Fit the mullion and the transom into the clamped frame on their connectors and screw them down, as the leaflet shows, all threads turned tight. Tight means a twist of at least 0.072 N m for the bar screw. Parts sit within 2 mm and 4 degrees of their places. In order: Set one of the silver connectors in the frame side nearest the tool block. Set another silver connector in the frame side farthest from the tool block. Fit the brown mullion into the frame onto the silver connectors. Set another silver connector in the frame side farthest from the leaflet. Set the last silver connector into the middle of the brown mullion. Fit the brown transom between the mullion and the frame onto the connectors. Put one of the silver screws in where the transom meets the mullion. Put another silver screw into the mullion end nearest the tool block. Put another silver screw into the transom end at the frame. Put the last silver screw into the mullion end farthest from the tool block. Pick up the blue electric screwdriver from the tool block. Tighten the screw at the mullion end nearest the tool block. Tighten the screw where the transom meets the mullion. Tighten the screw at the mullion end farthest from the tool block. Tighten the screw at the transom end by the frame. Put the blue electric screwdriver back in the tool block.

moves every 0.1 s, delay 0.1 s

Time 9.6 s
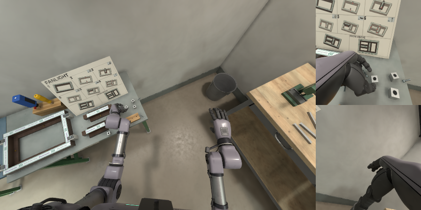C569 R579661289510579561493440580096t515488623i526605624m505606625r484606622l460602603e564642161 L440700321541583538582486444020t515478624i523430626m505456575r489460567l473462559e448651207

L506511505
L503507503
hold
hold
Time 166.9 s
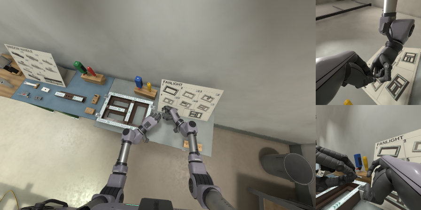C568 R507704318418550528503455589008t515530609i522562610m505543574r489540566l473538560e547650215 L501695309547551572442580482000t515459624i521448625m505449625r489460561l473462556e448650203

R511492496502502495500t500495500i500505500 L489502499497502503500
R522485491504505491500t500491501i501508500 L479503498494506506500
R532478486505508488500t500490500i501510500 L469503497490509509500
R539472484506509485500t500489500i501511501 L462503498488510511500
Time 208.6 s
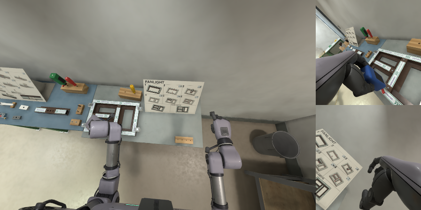C569 R576662290510579561492440580031t515514610i524578611m505543574r489540566l473538560e561642162 L415674287502600502588499452036t510478624i523428625m505426626r488434622l468433609e444651198

L468487519499504501500t510461485
L454494528499508500500
L446496532500510500500
L445497533500510500500
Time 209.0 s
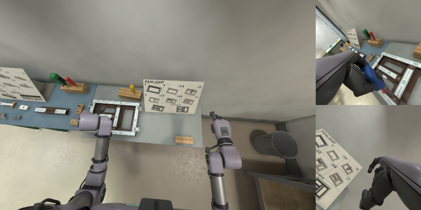C569 R576662290510579561492440580031t515514610i524578611m505543574r489540566l473538560e562642162 L402669295502600501586499450036t512478624i523428625m505427626r488434622l468433609e422650206

L446498533500509500500
L447499533501509500500
L454501528501508500500
L464505522501506500500
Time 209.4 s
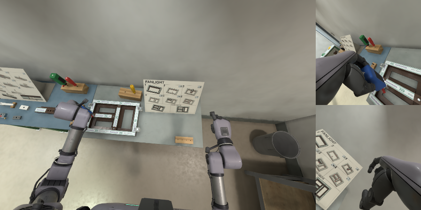C569 R576662290510579561492440580031t515514610i524578611m505543574r489540566l473538560e562642162 L379669309502600500578498438036t513478624i523428625m505427626r488434622l468433609e390636213

L481509512
L494511504501501501500
L501508500
Lt508460485
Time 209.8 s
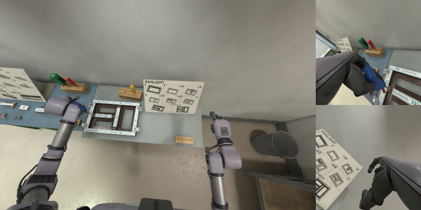C569 R576662290510579561492440580031t515514610i524578611m505543574r489540566l473538560e562642162 L369672315502600500575499434036t513478624i523428625m505427626r488434622l468433609e385632216

hold
hold
L501500499
L500501499
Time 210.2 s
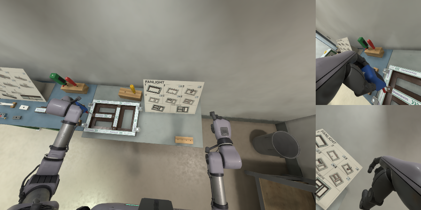C569 R576662290510579560492440580031t515514610i524578611m505543574r489540566l473538560e562642162 L369673315502600501575499434036t515478625i523428625m505428626r488434622l468433609e386633216

L500502500
L500502500
L500502500
hold
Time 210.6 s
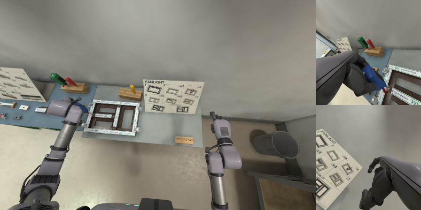C569 R576662290510579560492440580031t515514610i524578611m505543574r489540566l473538560e561642162 L369674315502600501575499434036t515478625i523428625m505428626r488434622l468433609e386633215

hold
hold
L500501500
L500504500
L501506499
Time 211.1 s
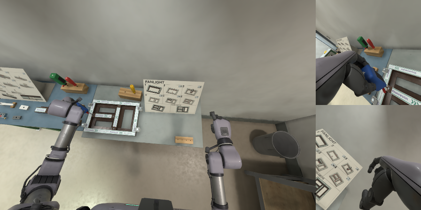C569 R576662290510579561492440580031t515514610i524578611m505543574r489540566l473538560e562642162 L369675315502600501575499434036t515479625i523428625m505428625r488434622l468433609e387633215

L501507498
hold
L502506497
L502505497499501500500
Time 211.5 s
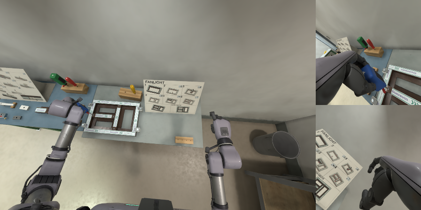C569 R576662290510579561492440580031t515514610i524578611m505543574r489540566l473538560e562642162 L369675315501600501575500434036t515479625i523428625m505428625r488434622l468433609e387634215

hold
hold
L501506498
hold
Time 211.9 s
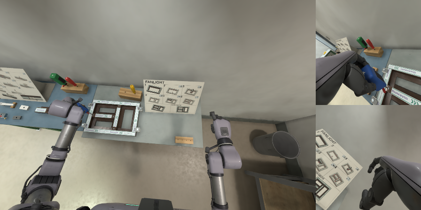C569 R576662290510579561492440580031t515514610i524578611m505543574r489540566l473538560e562642162 L369675315501600501574500433036t515479625i523428625m505428625r488434622l468433609e387634215

hold
hold
hold
hold
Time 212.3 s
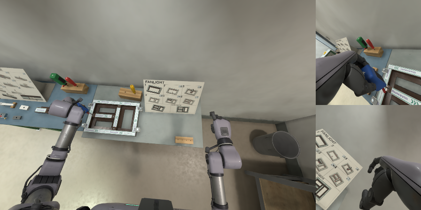C569 R576662290510579561492440580031t515514610i524578611m505543574r489540566l473538560e562642162 L369675315501600501574500433036t515479625i523428625m505428625r488434622l468433609e387634215

hold
hold
hold
L500505498500501499500
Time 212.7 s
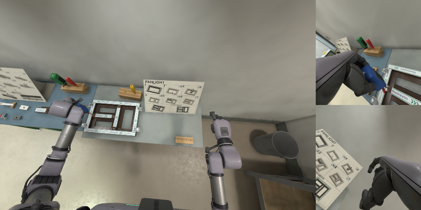C569 R576662290510579561492440580031t515514610i524578611m505543574r489540566l473538560e562642162 L369675315501600501574500433036t515479625i523428625m505428625r488434622l468433609e388634215

L500506498
L500506498499500500500
L501505498
hold
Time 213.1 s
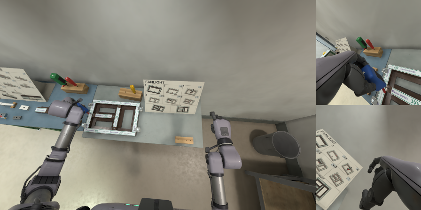C569 R576662290510579561492440580031t515514610i524578611m505543574r489540566l473538560e562642162 L369675315501600501573499432036t515479625i523428625m505428625r488434622l468433609e387633215

hold
L501506498
hold
hold
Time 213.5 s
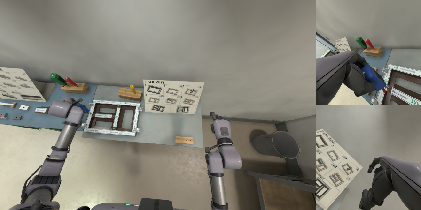C569 R576662290510579561492440580031t515514610i524578611m505543574r489540566l473538560e562642162 L369675315501600501573500432036t515479625i523428625m505428625r488434622l468433609e387634215

L501505498500501500500
hold
L500505498
L500505498
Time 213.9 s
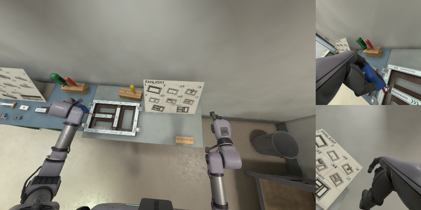C569 R576662290510579561492440580031t515514610i524578611m505543574r489540566l473538560e562642162 L369675315501600501573500431036t515479625i523428625m505428625r488434622l468433609e387633214

hold
hold
L501506498
hold
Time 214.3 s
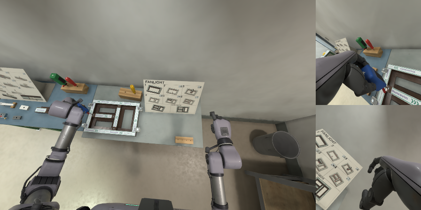C569 R576662290510579561492440580031t515514610i524578611m505543574r489540566l473538560e562642162 L369676315501600501573500431036t515479625i523428625m505428625r488434622l468433609e387633214

L500505498499500499500
hold
L500505499
L501505499500501500500
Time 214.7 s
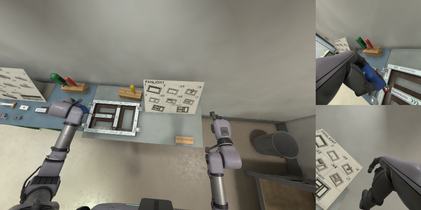C569 R576662290510579561492440580031t515514610i524578611m505543574r489540566l473538560e562642162 L369676314502600501573499431036t517479625i523428625m505429625r488434622l468433609e387633214

hold
Lm499513496
L501506498
hold
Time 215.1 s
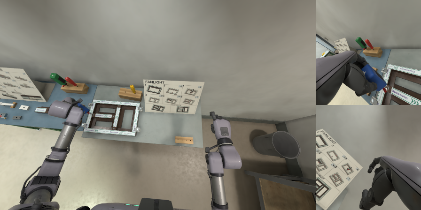C569 R576662290510579561492440580031t515514610i524578611m505543574r489540566l473538560e562642162 L369676315501600501572500431036t518479625i523428625m505429625r488434622l468433609e387633214

L501499500500500500500t500459484
hold
L500500501
Lt497459484m499510497
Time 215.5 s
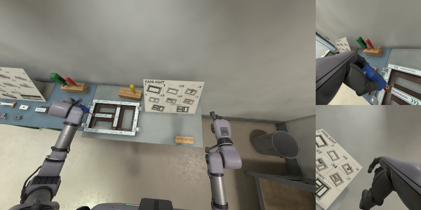C569 R576662290510579560492440580031t515514610i524578611m505543574r489540566l473538560e562642162 L369676314501600501573500432035t521479625i523428625m505431625r488434622l468433609e387633215

hold
Lt496459484
Lt499459484m500512496
L500500500500498500500
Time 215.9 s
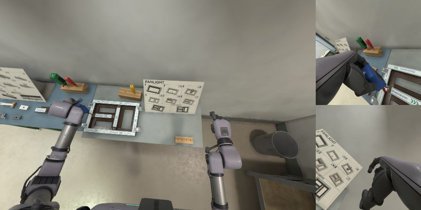C569 R576662290510579561492440580031t515514610i524578611m505543574r489540566l473538560e562642162 L369676315501600501573500432036t515479625i523428625m505428626r488434622l468433609e387633214

L500499500500491500500
L500496500500487500500t503460485m500514495
L500490500500488500500
L503483503500493500500t508461485m500516494
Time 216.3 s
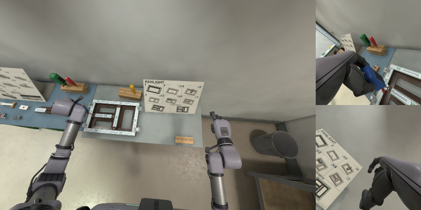C569 R576662290510579560492440580031t515514610i524578611m505543574r489540566l473538560e561642162 L369675314501600501582500443036t511478624i523428625m505427626r488434622l468433609e390636217

L511482510500503500500
L521485518500513500500
L533490528499522500500
L541493535499527500500
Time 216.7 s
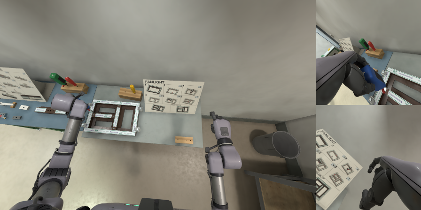C569 R576662290510579560492440580031t515514610i524578611m505543574r489540566l473538560e561642162 L376668320501600501576500435036t512478624i523428625m505427625r488434622l468433609e393637222

L543494536500529499500
L544495536500530499500
L544495537501530500500t508460485m499516495
L543495537501529500500
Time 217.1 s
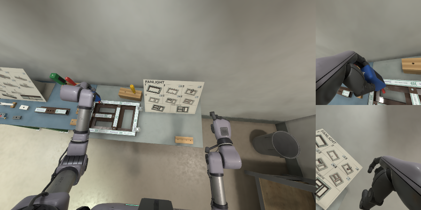C569 R576662290511579560492440580031t515514610i524578611m505543574r489540566l473538560e561642162 L395666336502600499541499409036t513478624i523428625m505427625r488434622l468433609e407642234

L542494536500529500500
L542494535500529500500
L540496533500527500500
L537499531500523499500
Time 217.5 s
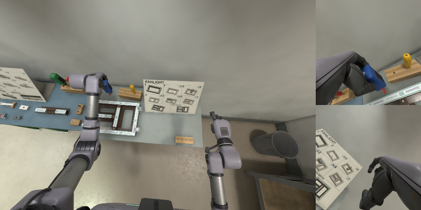C569 R576662290511579561492440580031t515514610i524578611m505543574r489540566l473538560e561642162 L414665351501600498498498400036t514478625i523428625m505427626r488434622l468433609e419640249

L532501527501512499500
L526503522501503500500
L520505516
L513503511
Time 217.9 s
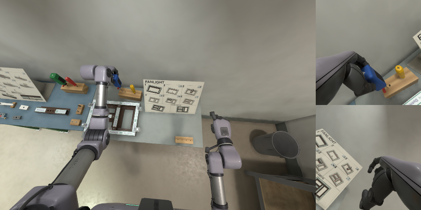C569 R576662290511579560492440580031t515514610i524578611m505543574r489540566l473538560e561642162 L427666362502600498482499402036t514478625i523428625m505428626r488434622l468433609e430635261

L505501505
L501500501500500500500
hold
L500499500
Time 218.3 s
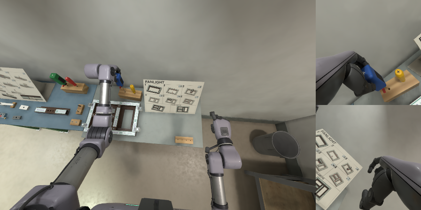C569 R576662290510579560492440580031t515514610i524578611m505543574r489540566l473538560e562642162 L429667364501600498482499402036t514478625i523428625m505428626r488434622l468433609e434633263

L500500500
L499502500
L499505500t508460484m499515495
L499508500500500499500
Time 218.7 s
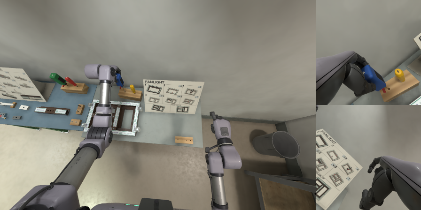C569 R576662290510579560492440580031t515514610i524578611m505543574r489540566l473538560e562642162 L429668364501600498482499402036t514478625i523428625m505428626r488434622l468433609e433634263

L500509500
L500507500
L500505501
Lt504460484m499514495
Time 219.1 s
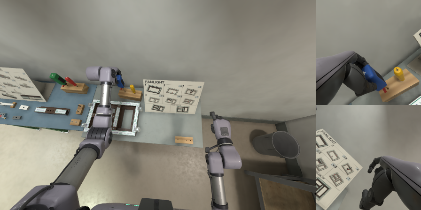C569 R576662290510579560492440580031t515514610i524578611m505543574r489540566l473538560e562642162 L429672364502600498482499402036t517479625i523428625m505428625r488434622l468433609e433634262

hold
hold
hold
hold
hold
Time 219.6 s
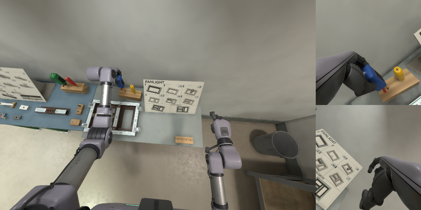C569 R576662290510579560492440580031t515514610i524578611m505543574r489540566l473538560e562642162 L429672364502600498482499402036t516479625i523428625m505428625r488434622l468433609e433634262

L500498501
hold
hold
hold
L500506500
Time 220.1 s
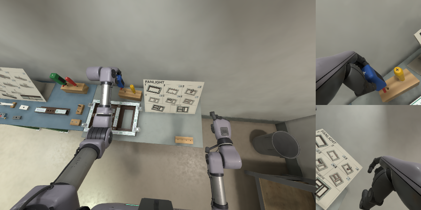C569 R576662290510579560492440580031t515514610i524578611m505543574r489540566l473538560e562642162 L429672364502600498482499402036t516479625i523428625m505428625r488434622l468433609e433634263

L500514500
L500522499
L501532497
L502539493t503458483i498524493
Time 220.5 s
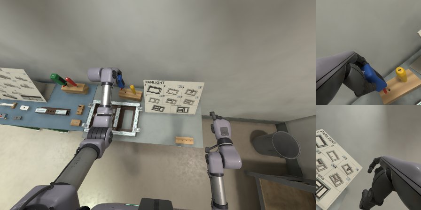C569 R578663291510579561492440579031t515514610i524578611m505543574r489540566l473538560e564644163 L430676366502600500483500402036t516478624i523428625m505428626r488434622l468433609e435635263

L501525497
L498508501
hold
Lt507459483
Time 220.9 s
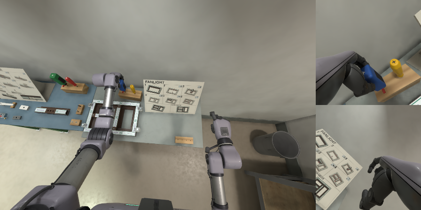C569 R576662290510579561492440580031t515514610i524578611m505543574r489540566l473538560e562642162 L429686364503600499482499402036t513478624i523428625m505427626r488434622l468433609e434635262

hold
L500500500t506468489i498518495m500512496
Lt501489498i499506499m500504499
Lt499500500i500499500m500499500
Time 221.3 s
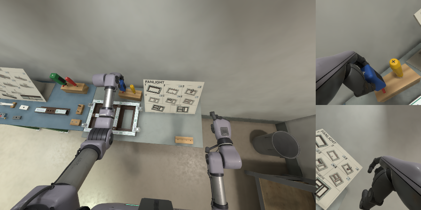C569 R576662290510579560492440580031t515514610i524578611m505543574r489540566l473538560e562642162 L429686364502600499482499402036t514478624i523427625m505427626r488434622l468433609e434635262

Lt499500500r500499500l500499500
Lt500500499i500499500m500499500r500498500l500498500
L500498501r500498500
Lt500502500i500497500m500497500r500496500l499496500
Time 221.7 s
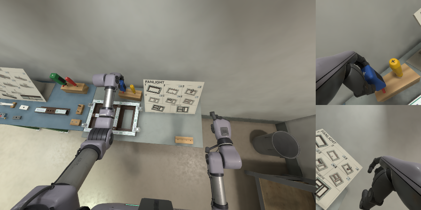C569 R576662290510579560492440580031t515514610i524578611m505543574r489540566l473538560e562642162 L429686364502600499482499402041t513481624i523425626m505425626r487433622l468432609e434635262

Lt501507500i501493500m500493500r499492500l498492500
Lt501510501i501491500m500492500r499488500l497487500
Lt501509500i501491500m500491499r499487500l497488500
Lt501505500i500495500m500495499r499491500
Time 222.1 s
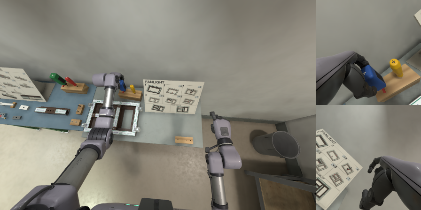C569 R576662290510579560492440580031t515514610i524578611m505543574r489540566l473538560e562642162 L429686364502600499482499402056t514488624i524417626m505417626r486422622l465421609e434635262

Li500499500m500499500l499496500
Lt501500500i500501500m500502500
Li500502500
Lm500501500
hold
L500498500
